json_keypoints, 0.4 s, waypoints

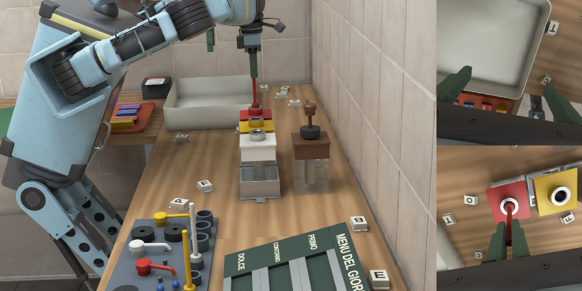R 522 -5 275, 1 0 -100, -1 -100 0, 9. L 382 404 291, 0 0 -100, -2 -100 0, 110. Base. Camera 481 -1792 684, -4 94 -33, 100 2 -6
{"right": {"points": [520.5, -4.9, 395.2, 522.4, 9.2, 275.2, 522.1, -19.5, 275.2]}, "left": {"points": [382.6, 404.1, 411.2, 381.3, 338.9, 291.4, 383.3, 468.7, 291.0]}, "base": [0.0, 0.0, 0.000]}

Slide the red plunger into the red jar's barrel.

{"right": {"points": [522.6, -5.7, 339.5, 523.1, 5.4, 219.6, 522.7, -15.1, 219.4]}, "left": {"points": [382.7, 405.0, 411.1, 382.0, 339.1, 291.7, 384.0, 468.9, 290.6]}, "base": [-0.5, -0.1, 0.000]}
